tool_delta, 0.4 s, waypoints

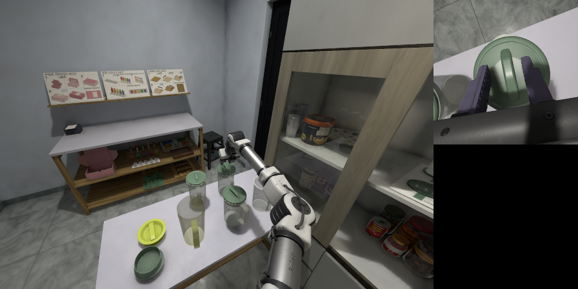R 50 507 724, -16 87 46, 95 0 33, 38. Base. Head 14 29. Camera 1472, 0 48 88, 100 0 0

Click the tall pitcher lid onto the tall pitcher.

R467353455498501503503 B500500500
